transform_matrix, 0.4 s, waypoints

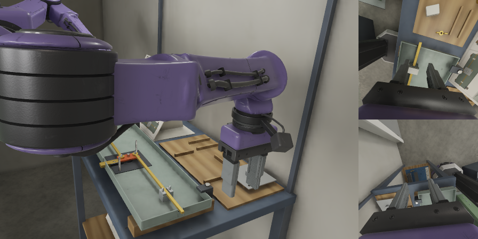R 440 -434 173, 0 0 -100, -100 0 0, 51. L 343 214 108, -2 4 -100, 100 9 -1, 46. Base. Camera 92 -778 483, 47 80 -36, 87 -49 5
right matrix: -0.002 -1.000 0.000 0.440 -1.000 0.002 0.002 -0.434 -0.002 0.000 -1.000 0.173; gripper: 0.051
left matrix: -0.086 0.996 -0.018 0.343 0.996 0.087 0.036 0.214 0.037 -0.015 -0.999 0.108; gripper: 0.046
base: 0.000 0.000 0.000

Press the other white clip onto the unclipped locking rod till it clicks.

right matrix: -0.002 -1.000 0.000 0.440 -1.000 0.002 0.001 -0.433 -0.001 0.000 -1.000 0.174
left matrix: -0.335 0.939 -0.073 0.351 0.927 0.342 0.151 0.320 0.167 -0.017 -0.986 0.097
